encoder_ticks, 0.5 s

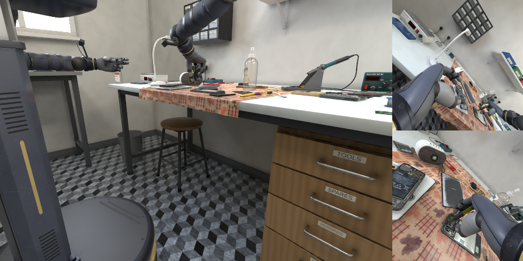R joints 63 43 -94 107 16 -67 90, 555 -160 817, 15 0 -99, 99 -9 15, 21, tips 14 29 124, 24 66 125, 6 66 125, -10 41 58, -22 39 53. L joints -17 27 7 103 120 -36 -3, 470 229 905, 29 -96 0, -96 -29 0, 35, tips 15 -22 124, 24 -72 125, 6 -72 125, -10 -40 66, -22 -39 59. Torso joints 703. Base. Camera -283 -670 856, 82 49 -29, 52 -86 0
2759,2536,979,3260,2230,1289,3071,21,14,29,124,24,66,125,6,66,125,-10,41,58,-22,39,53,1859,2351,2127,3223,3411,1637,2015,35,15,-22,124,24,-72,125,6,-72,125,-10,-40,66,-22,-39,59,703,0,0,2048

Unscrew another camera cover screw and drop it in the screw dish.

2700,2323,1088,3089,2279,857,3377,23,15,28,124,23,66,126,6,67,125,-10,40,64,-21,40,58,1861,2351,2126,3221,3410,1637,2014,35,16,-22,124,24,-71,125,6,-72,125,-10,-40,66,-21,-39,59,703,0,0,2048
